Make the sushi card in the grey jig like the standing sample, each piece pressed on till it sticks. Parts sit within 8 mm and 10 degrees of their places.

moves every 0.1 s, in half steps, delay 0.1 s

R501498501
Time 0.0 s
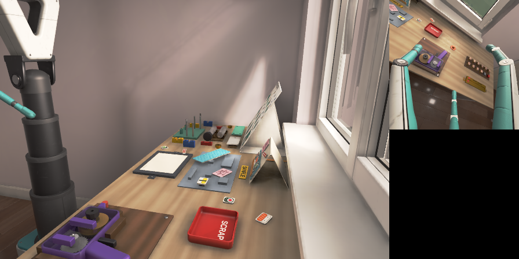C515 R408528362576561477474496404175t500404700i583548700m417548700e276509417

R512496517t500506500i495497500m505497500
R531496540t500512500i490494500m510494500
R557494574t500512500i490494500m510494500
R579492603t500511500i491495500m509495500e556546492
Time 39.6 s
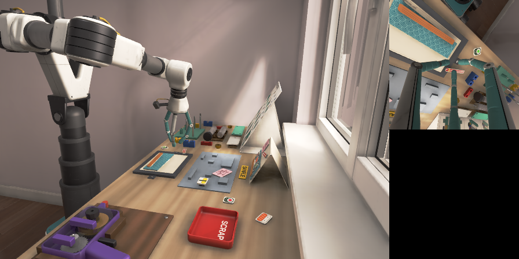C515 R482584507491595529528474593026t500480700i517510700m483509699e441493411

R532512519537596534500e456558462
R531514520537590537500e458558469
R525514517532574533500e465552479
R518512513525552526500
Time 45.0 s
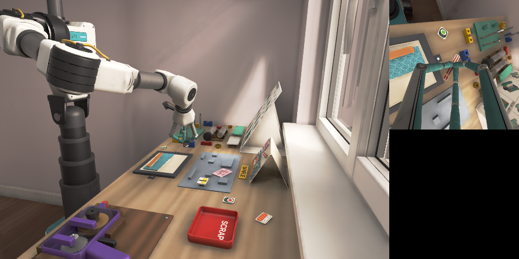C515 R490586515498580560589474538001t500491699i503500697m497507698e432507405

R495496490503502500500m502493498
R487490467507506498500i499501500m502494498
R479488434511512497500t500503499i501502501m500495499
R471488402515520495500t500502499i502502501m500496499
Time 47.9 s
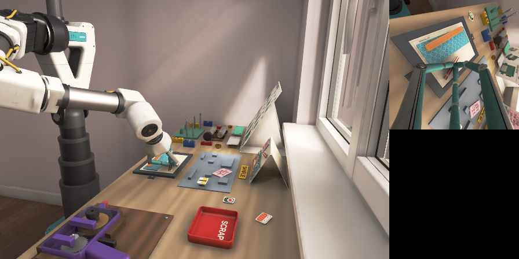C515 R478594473516571569592465515001t500492698i503501697m495508699e393509379

Rt500492501i511507502m491500501
R499492504t500492502m491502502
Rt500497501i504502501m496501501
R500492503
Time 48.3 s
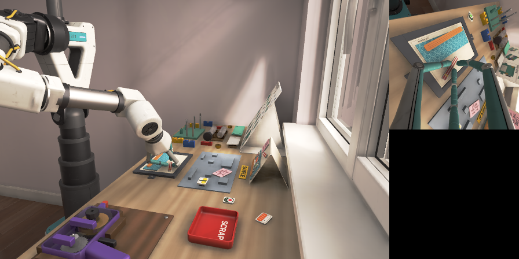C515 R478593474516571569592465515019t500484699i513508699m486508700e393509379

R500488503
R506486503498488490500
R516488504495470470500
R519496504493462463500
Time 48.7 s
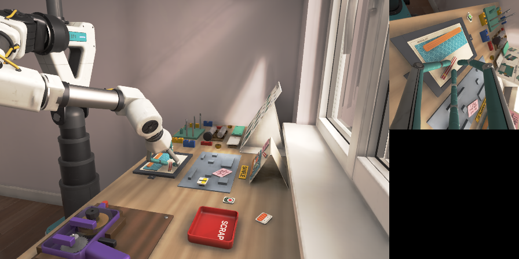C515 R478592474516571569592464515021t500483700i514508700m485508700e393509379

R513508504493472472500
R504514504e507504504
R500520503
R499520501t500498500
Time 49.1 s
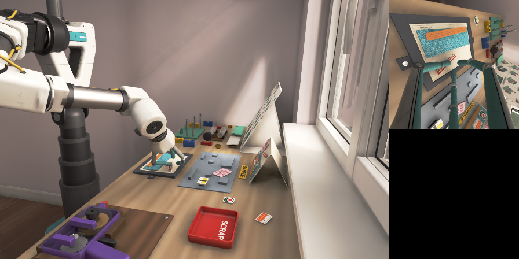C515 R481592474516570569580450533019t500486699i514508700m485508700e395510380

R499518501t500494501
R499506501t500491503
R500490500t500488504
R500474497t500486505
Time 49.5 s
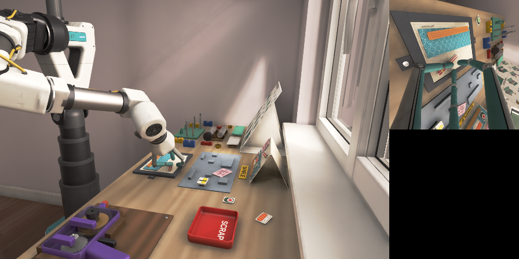C515 R481594474516570569580449533015t500492696i514508700m485508700e395510381

R495456490t500486504
R494454489t500490502
R495468493t500501500
Rt500506499
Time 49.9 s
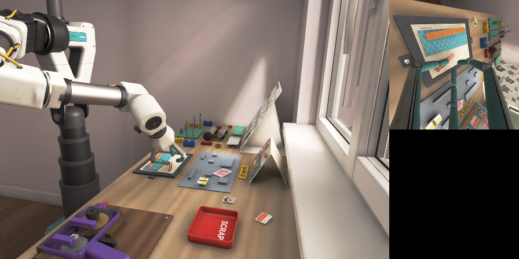C515 R481588472516571569580450533025t500476701i514508700m485508700e394508379

R499496501t500507498
hold
hold
R511490483500520503500t500495500i504503500m496503500
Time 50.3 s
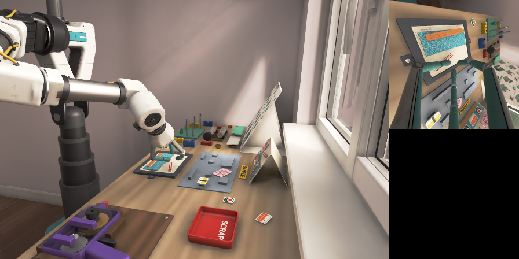C515 R481587472516571569580450533021t500483699i514508700m485508700e393507379

R524484462502540504500t500489500i509506500m491506500
R543480436503568506500
R554480421505586507500
R562484413507598507500e423540495
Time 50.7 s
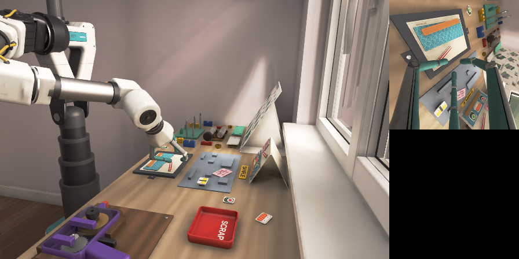C515 R485585466528571565586452516039t500474699i522513700m478513700e388505377

R566486411509602505500i501500500e428572507
R567494410510604504500
R571498408510604501500
R574504411511606500500
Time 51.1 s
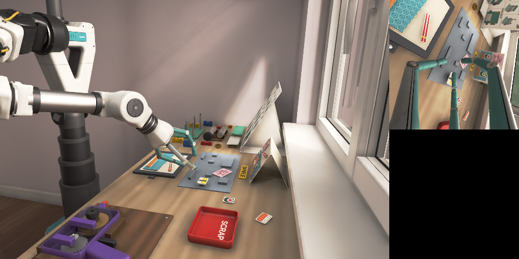C515 R498583449556571542582456464042t500473699i524514700m476514700e377514377

R574508411510606498500
R577516411511606497500
R576524412510604495500e557600577
R562526430507586495500
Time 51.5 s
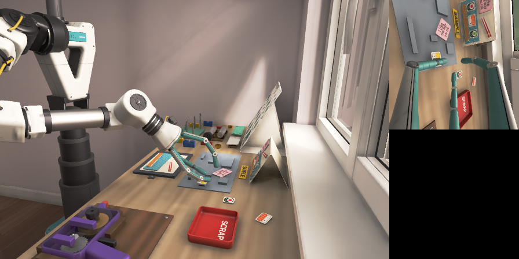C515 R512584430572569507546460420042t500473699i524514700m476514700e379531385

R545524449506564497500
R524516474501538499500
hold
hold
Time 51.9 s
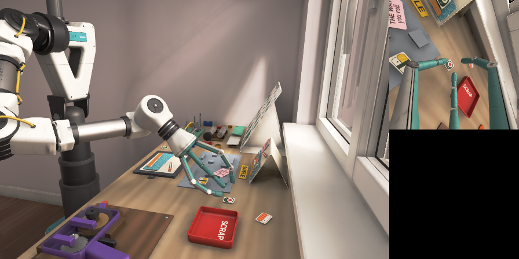C515 R521589418570569479508464407042t500473699i524514700m476514700e388542396

hold
hold
R510512498
R520524496
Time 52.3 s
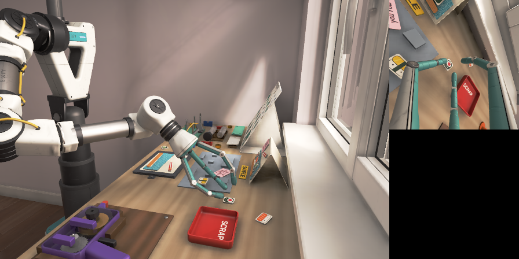C515 R522589417569568477506463407042t500473699i524514700m476514700e389543397

R520534496
R513532498
R504522501
hold
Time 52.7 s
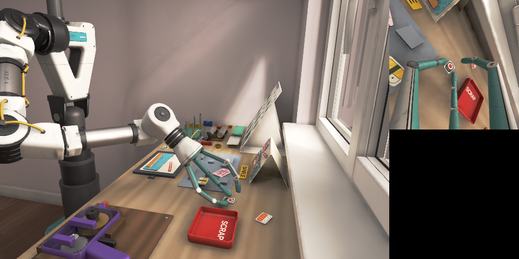C515 R525595416569568477506463407042t500473699i524514700m476514700e390545399

hold
Rt500498501m499499500
Rt500497501m499498500
Rt500500501i497498500m502497500
Rt500506501i492496500m507494500
Rt500502501i498499500m501498500
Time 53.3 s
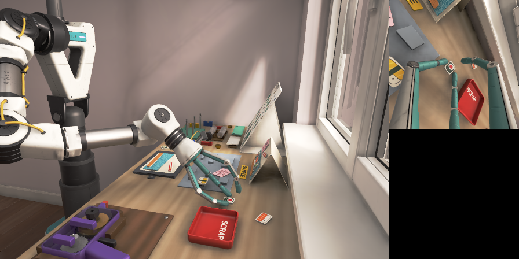C515 R525595417570568478506464407039t500475699i523513700m478514700e390546400

Rt500505499i493496498m506496498
Rt500508497i489494496m511493496
Rt500510497i486492495m514491495
R499500501t500509498m511491496
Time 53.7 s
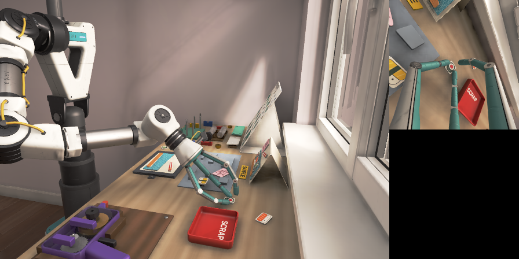C515 R525595417569568477506464407022t500482698i514508698m485511698e390546400

Ri496497499
Ri499499500
hold
hold
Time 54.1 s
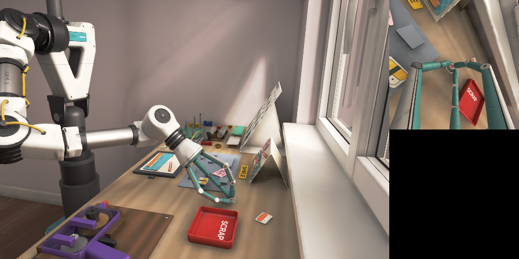C515 R525595417569568477506464407013t500484698i505503695m488512698e390546400

R500502500
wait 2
R499500499
R499492499
R499480499e501488490
R499466501e502484489
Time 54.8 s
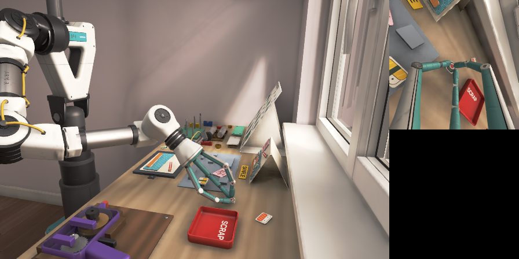C515 R525595416569569477506464407013t500484698i505503695m489512698e390546400

R500458503t500503499i504502502m503493499e504482487
R499468504t500501500i508504503m498495500
hold
hold
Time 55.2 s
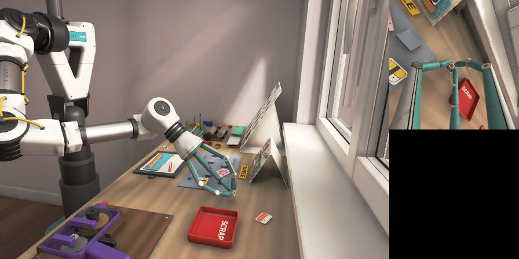C515 R525590416569568477506463407018t500482699i510505697m488511698e391543398

Ri501501500
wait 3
R500496503
R500494503
hold
hold
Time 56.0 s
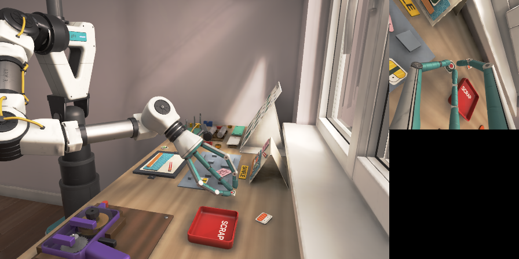C515 R525589416569568477506463407020t500482699i512507697m487510698e391543398

hold
R484488526
R465478552
R441472590499502499500e486520512
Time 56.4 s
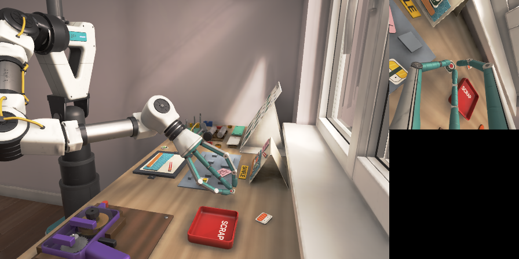C515 R524588418569568477506463407020t500482699i512507697m487510698e391543398

R427470615e487528520
R417476631500504500500e491536533
R413478635t500503499i498499500m503496499e496542543
R412486637t500504498i497498499m505495498e499548551
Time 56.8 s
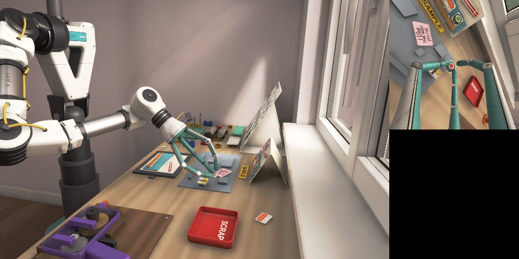C515 R511584437569568476504463407020t500482699i512507697m487510698e389548401

R412490637500502500500t500505498i496498499m506494498e501552561
R413496638t500506498i496498498m507493497e503554571
R413500638500504500500t500505499i498499500m505494498e503554579
R412504637t500502500i504502502m500496500e503554588
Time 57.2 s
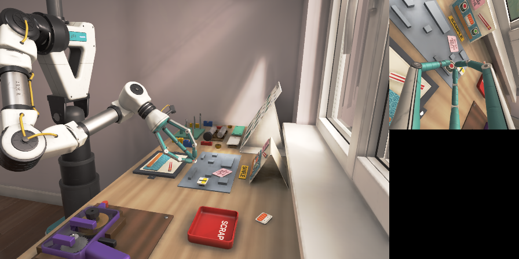C515 R496583461569568476503463407016t500482698i508504696m488511698e389557412

R412510637i505503502e501554593
R412518637500502500500e495552596
R416524632m502497499e490546599
R432524609500502500500e477542590
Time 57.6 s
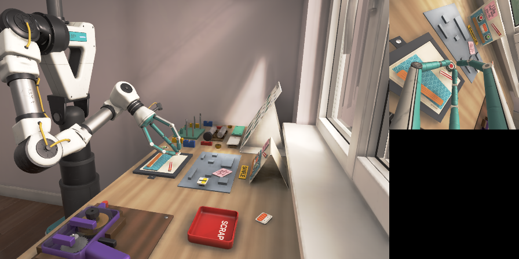C515 R481585484569568475502463407020t500482699i512507698m486510699e390566428

R451520577e463534575
R472514542e468522547
R488506519
hold
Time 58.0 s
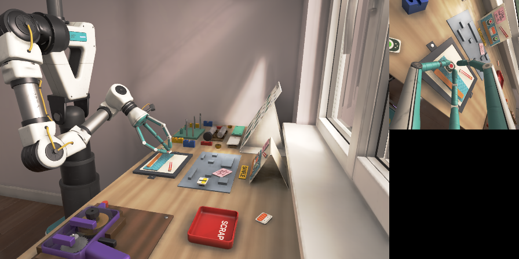C515 R473589497569568474501463407020t500482699i512507698m487510699e385573442

hold
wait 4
R500500500
hold
hold
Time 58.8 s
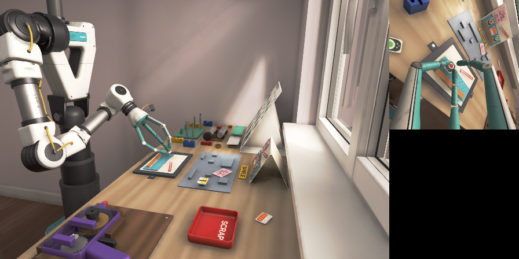C515 R473589497569568474501464407020t500482699i512507698m487510699e385573443

hold
R499506504500502500500e489504506
R499514504e481508512
R499520504e474510514
R497520503e474508511
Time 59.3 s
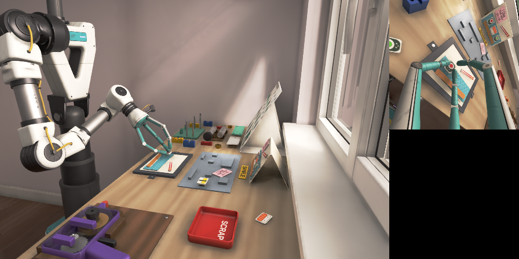C515 R473589497568568474501464407020t500482699i512507698m487510699e383573443

R499512501499500499500e482504508
hold
Rt500503499i498499499m503496498
Rt500504499i497498499m505495498
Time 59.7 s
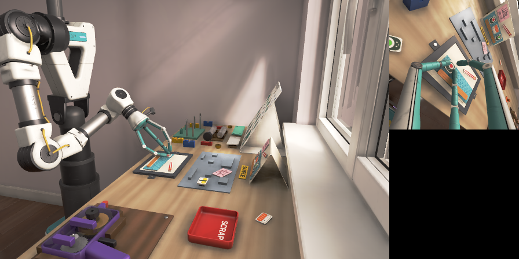C515 R473592497569568473500463407020t500482698i512507698m486510699e380575445

Rt500505498i496498498m507494497
Ri496498499
R500498500t500502499i501501500m504495498
R500492500t500497501i508505502m497499500
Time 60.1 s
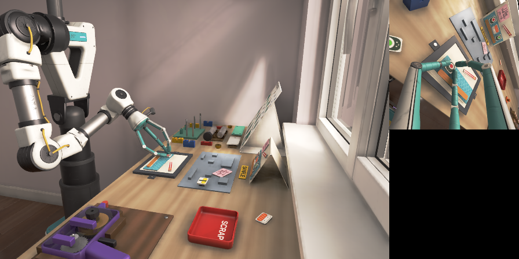C515 R473592497569568474500463407016t500483698i508505696m486510699e380575445

Rt500493502i513507503m493502501
R500492503t500493502m492503501
R500494503m495503501
R500494503t500499500m498501500
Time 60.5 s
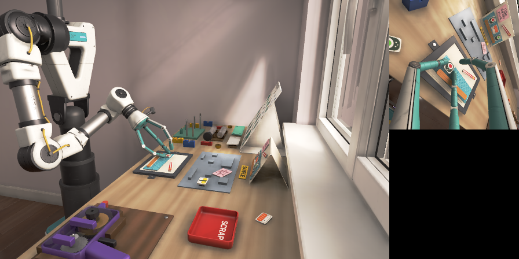C515 R473591497569568473500463407035t500476700i520512699m479512699e380575445

hold
R500494500
R500490500
R502488504503504500500
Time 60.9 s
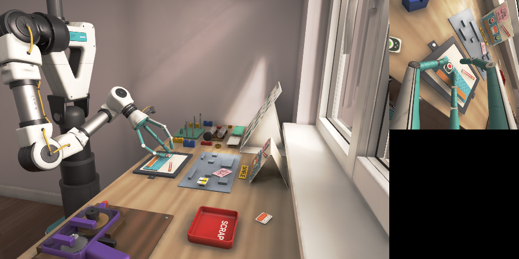C515 R473591497569568473500463407036t500475700i521512699m478513699e380575445

R511488518520520494500e485512546
R518490530535536486500e455522590
R517500526532534486500e443520589
R508512515518520492500e450512557
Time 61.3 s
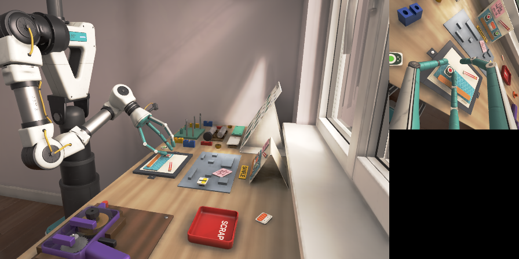C515 R476589500568568473487476404036t500475700i521512699m478513699e378576452

R502520504e470504518
R500520500e482502499
R499516501
Rm494499502
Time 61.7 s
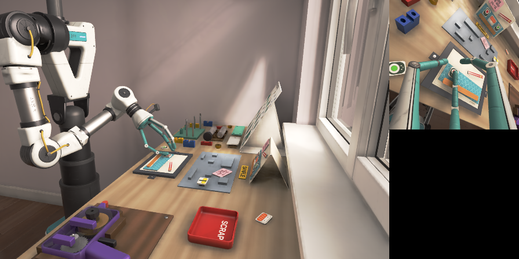C515 R476591501568568473481481404033t500475700i521512699m485513697e372578460

R501496501m491499503
R499480501m488499504
R493462505m486499504
R485452508m489499502e509500511
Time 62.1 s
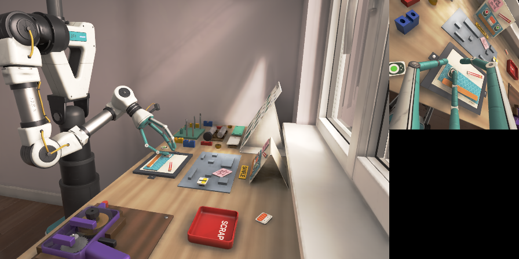C515 R476590501568568473481481404035t500475700i521512699m480512700e372578460

R486460506m498500500
Rm504501499
R497492503m505501499
Rm504500499
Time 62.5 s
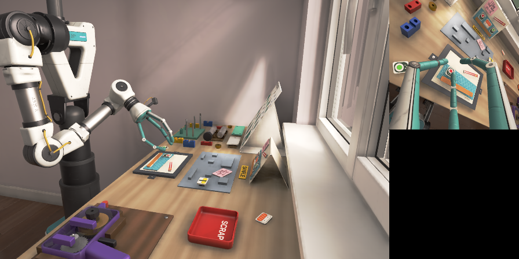C515 R474585501568568473481481404038t500475700i521512699m476512700e373578462

Rm502500499
hold
hold
R515490478t500495500i505503500m495503500
R535480451497502500500t500489500i510506500m490505500
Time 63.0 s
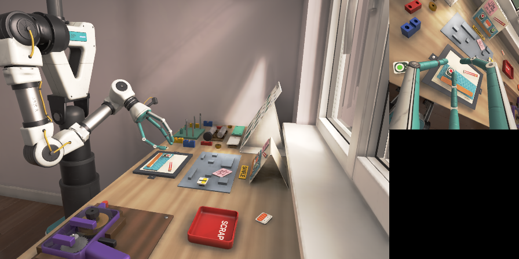C515 R474584501568568473481481404036t500475700i521512699m479512699e373578462

R559472413494504500500e539492457
R575470389493506502500m495503500e550488446
R584472374493508502500e556484437
R587476368494508503500e554480438
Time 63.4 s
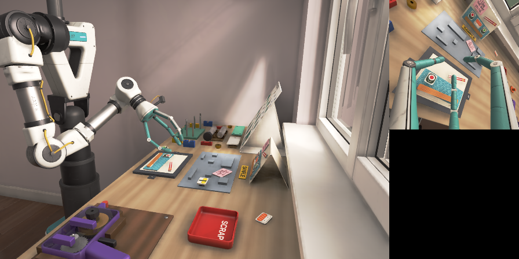C515 R484580486567568469479478405058t500464700i531518699m469518699e378577456

R588482366495508506500e553476437
R588486366496508507500e554472438
R591490366496506507500e554470441
R591494366498506509500e556468443
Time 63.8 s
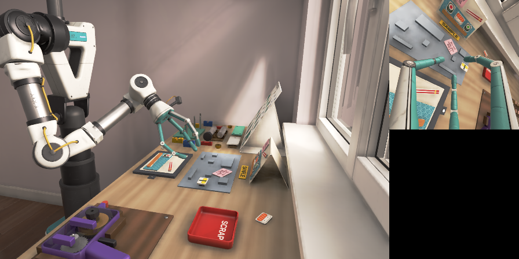C515 R500578462563569464475474407058t500464700i531518699m469518699e388573446

R591498366499506510500e556464445
R591500366500506511500e559458448
R590504365500506511500e562454451
R590508365502506513500e565450454
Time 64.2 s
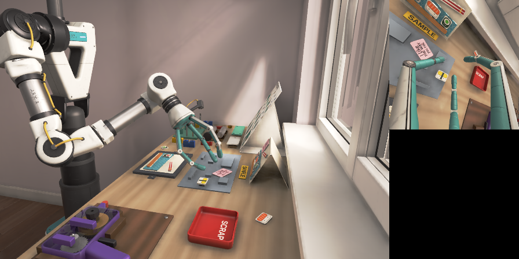C515 R516578438557573462474472408058t500464700i531518699m469518699e398567437

R588514366503506514500e568446459
R588520366503506514500e572440463
R590528368505506515500e577434470
R584534374505506515500e578430477
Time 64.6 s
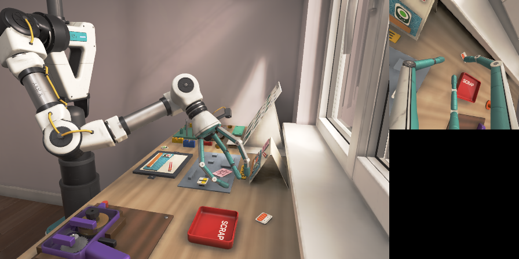C515 R529581417549578461473472408059t500464700i531518699m469518699e410558429

R570532398506504514500
R547526429
R524516462502502504500
hold
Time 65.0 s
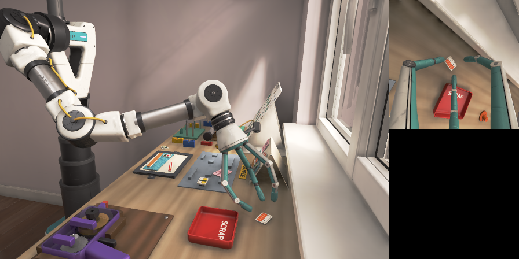C515 R542588397541583463472473408059t500464700i531518699m469518699e422547426

R501500499500500500500
hold
hold
R508510497500498500500
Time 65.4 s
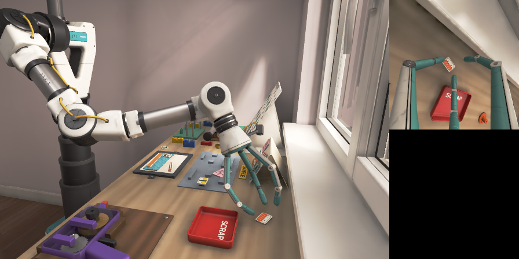C515 R542589395541584463472473408059t500464700i531518699m469518699e423545426

R517522491500496500500
R517532491
R510530493
R503520500
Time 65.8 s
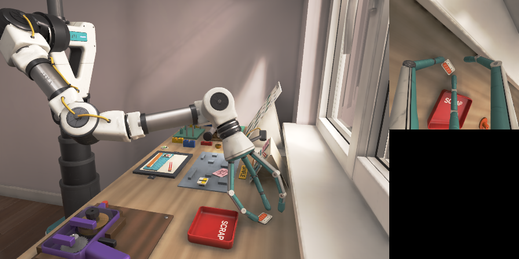C515 R545593394541584464474473407059t500464700i531518699m469518699e425545427

hold
R499504501
R499504501
hold
Rt500502500i498499500m502498500
Rt500508500i493496500m506495500
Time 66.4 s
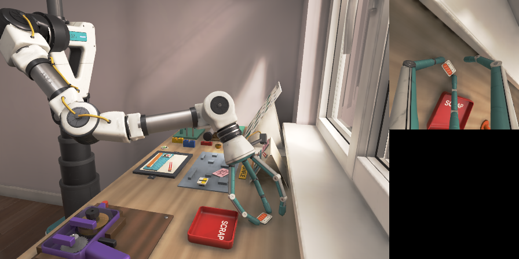C515 R545594394541584464474473407058t500465699i531518699m470519699e425545428

Rt500511500i490494500m510493500
Rt500502500i497498500m503497500
Rt500506498i492495498m508494498
Rt500509498i490494497m511492497
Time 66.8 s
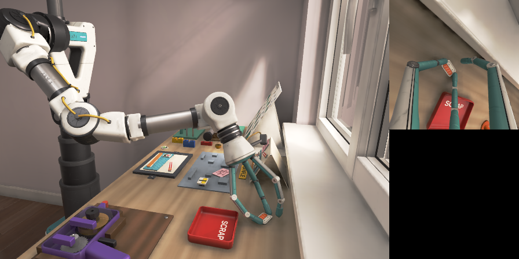C515 R545595393541584464474473407041t500473699i523513699m477515699e425545428

Rt500511498i489494497m511491497
Rt500509498i492496498m511490497
Rt500509498m511489496
hold
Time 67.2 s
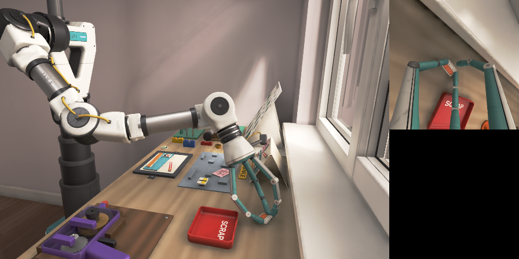C515 R545595394541584464474473407029t500477698i512507696m481516699e425545428

hold
R499502501
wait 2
R499500501
R499490501
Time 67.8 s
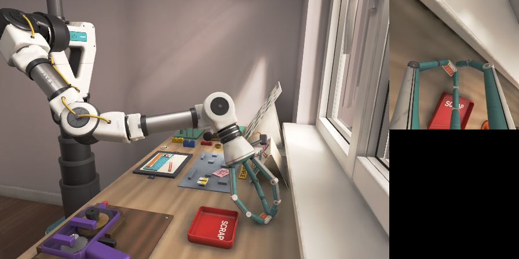C515 R545595394542584464474473407027t500477698i510506696m482517699e425545428

R499480501
R499466501t500507498i502501500m507489497
R499456504t500504499i506503502m502492499
R497466503t500503499i507504502m501493499
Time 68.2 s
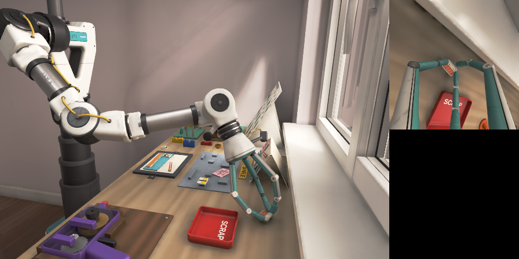C515 R545593393541584464474473407027t500476698i510506696m482517699e425544427

Rt500503500
hold
hold
hold
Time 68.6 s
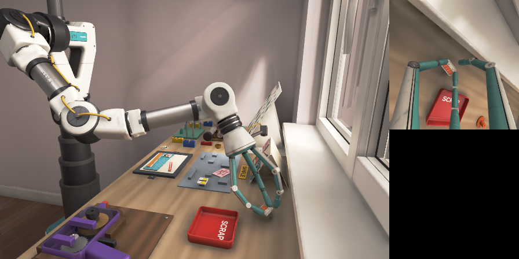C515 R545589393541584464474473407033t500475699i517510697m480515699e425544427

hold
hold
R499496504
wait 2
R481488518500480500500e472512474
R463480537500458500500e442524454
R437474556500430500500e407532430
